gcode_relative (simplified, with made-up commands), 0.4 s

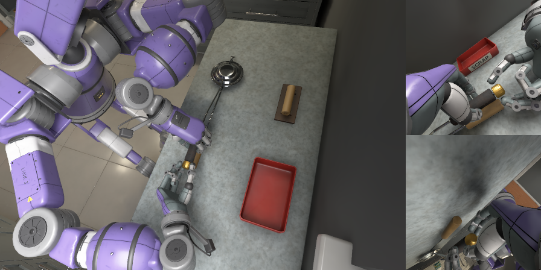R 499 -84 65, -21 98 0, -80 -18 -57, 29, tips 15 25 125, 24 69 126, 6 68 125, -10 40 66. L 487 -24 71, 0 0 -100, -98 -22 0, 18, tips 15 -28 124, 21 -62 125, 4 -62 125, -13 -62 121. Base. Camera 714 -174 633, -35 30 -89, 84 52 -16

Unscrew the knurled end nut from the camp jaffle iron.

T1 G91 G1 X-0.1 Y0.3 Z0.1 A-1.5 B6.8 C-0.2 S28.8
T2 G91 G1 X0.0 Y0.0 Z0.0 A0.0 B0.0 C0.0 S3.8
